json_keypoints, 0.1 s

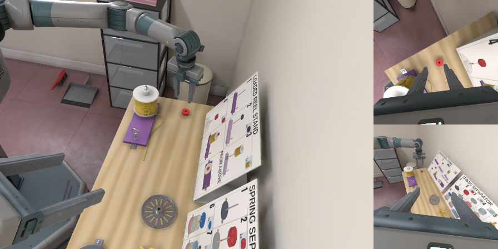R 523 -452 1222, 53 62 -57, 76 -65 0, 100. L 753 141 898, 5 9 -99, 87 -50 0, 50. Base. Camera 667 -726 1668, 9 68 -73, 99 -2 10
{"right": {"points": [458.5, -526.4, 1290.3, 477.1, -412.6, 1221.7, 568.2, -490.7, 1221.8]}, "left": {"points": [747.4, 130.5, 1017.1, 783.7, 123.5, 897.6, 722.7, 158.5, 897.7]}, "base": [0.0, 0.0, 0.000]}

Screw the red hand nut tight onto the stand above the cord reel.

{"right": {"points": [458.7, -526.6, 1290.1, 477.3, -412.7, 1221.6, 568.4, -490.8, 1221.6]}, "left": {"points": [767.1, 137.4, 985.7, 800.4, 127.0, 865.6, 734.5, 151.4, 865.8]}, "base": [0.1, 0.0, 0.000]}
